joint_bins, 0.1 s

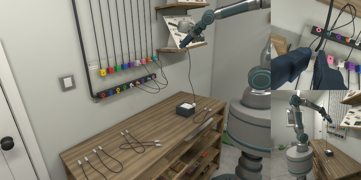R joints -13 -15 117 -17 34 24, 510 65 565, 72 -1 -69, 1 100 0, 10. Torso joints 247. Base. Camera -103 1182 716, 67 -66 -35, -72 -68 -9

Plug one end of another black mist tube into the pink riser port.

128 128 128 127 128 129 0 128 127 131 128
